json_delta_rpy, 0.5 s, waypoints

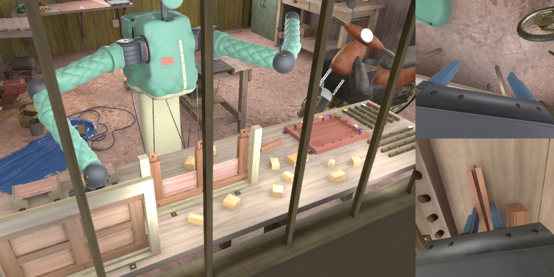R 803 -679 20, 0 -15 -99, -100 -1 0, 25. L 247 766 284, 0 0 -100, 0 100 0, 110. Base. Camera 1906 -812 1038, -73 43 -54, 51 86 0

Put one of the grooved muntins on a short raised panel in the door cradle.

{"right": {"position": {"x": -0.7, "y": 3.0, "z": 37.2}, "rotation": {"roll": -0.1, "pitch": -0.1, "yaw": 0.0}, "grip": 0.00}, "left": {"position": {"x": 0.2, "y": -0.1, "z": 0.1}}, "base": {"forward": 0.1, "left": 0.0, "turn_left": 0.0}}
